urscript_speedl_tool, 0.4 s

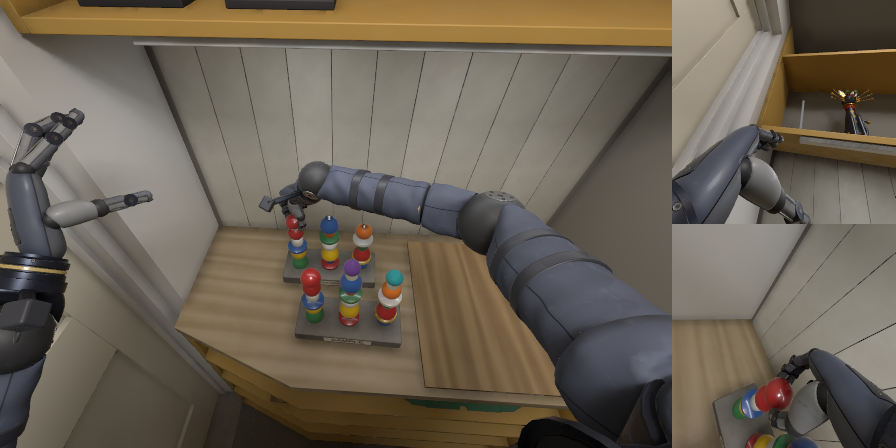R -105 568 539, 0 100 0, -54 0 84, 40, tips 14 19 124, 24 75 126, 6 74 125, -10 41 58, -21 40 53. L -293 233 327, 49 3 87, 48 82 -30, 96, tips 15 12 123, 21 -106 124, 4 -106 125, -13 -107 122, -28 -104 102. Camera 787, 0 73 68, 100 0 0

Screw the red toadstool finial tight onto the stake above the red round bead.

speedl(in_tool([0.001, -0.002, 0.000, 0.00, 0.00, 1.89]), a=5) # right
rq_move(188) # right
set_thumb([0.000, 0.000, 0.000]) # right
set_index([0.000, 0.000, 0.000]) # right
set_middle([0.000, 0.000, 0.000]) # right
set_ring([0.000, 0.002, -0.002]) # right
set_little([-0.001, 0.002, -0.002]) # right
speedl(in_tool([0.000, 0.000, 0.000, 0.00, 0.00, 0.00]), a=5) # left
rq_move(0) # left
set_thumb([0.000, 0.000, 0.000]) # left
set_index([0.000, 0.000, 0.000]) # left
set_middle([0.000, 0.000, 0.000]) # left
set_ring([0.000, 0.000, 0.000]) # left
set_little([0.000, 0.000, 0.000]) # left
